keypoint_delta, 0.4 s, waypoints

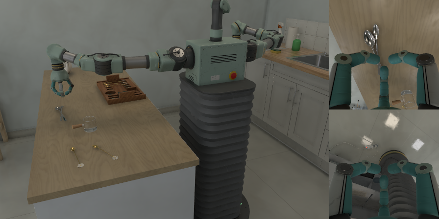R 505 512 2012, 1 100 0, 34 -1 -94, 17, tips 0 -16 133, 14 8 133, -15 8 132. L -559 543 1413, 1 100 0, 69 -1 73, 20, tips 0 18 133, 15 -9 132, -15 -9 133. Base. Camera 1598, -1 41 91, 100 1 0

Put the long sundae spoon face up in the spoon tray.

R500500500499500504502500496t500500500i500500500m501500500 L478559464505499492492499507t500500500i500500500m500500500 B500500500
